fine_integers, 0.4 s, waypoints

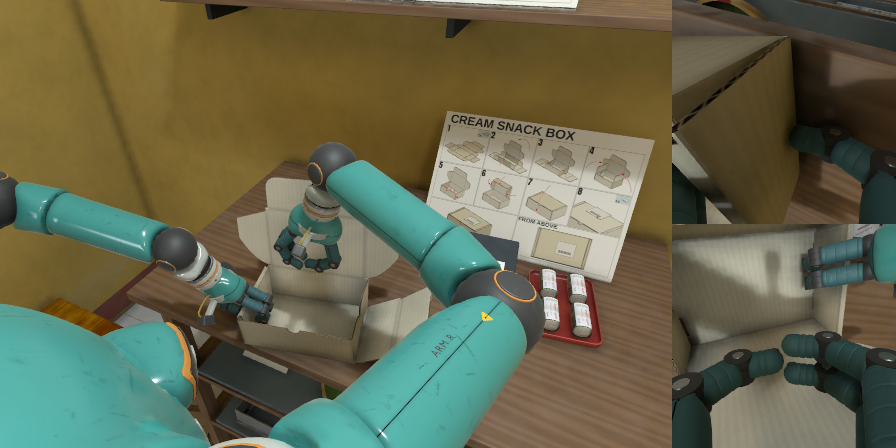R 493 -8 147, 5 32 -95, -15 94 31, 0, tips 0 -9 130, 12 7 131, -12 7 130. L 451 87 14, 33 -33 -89, -3 93 -36, 10, tips 0 12 129, 12 -15 131, -12 -13 131. Base. Camera -14 -330 676, 72 36 -59, 42 -91 -4
49297,-814,14691,-2096,30180,4880,0,0,-908,12983,1152,673,13061,-1151,717,13036,45080,8697,1365,-1249,27686,-5015,958,0,1234,12889,1152,-1537,13052,-1151,-1331,13111,0,0,0

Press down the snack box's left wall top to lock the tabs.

49570,8126,13691,-2014,29896,6655,0,0,151,12366,1151,-302,12661,-1151,-185,12639,45123,8749,1356,-1223,27714,-4976,545,0,1059,12880,1152,-1432,12968,-1151,-1027,12934,1,-53,-2
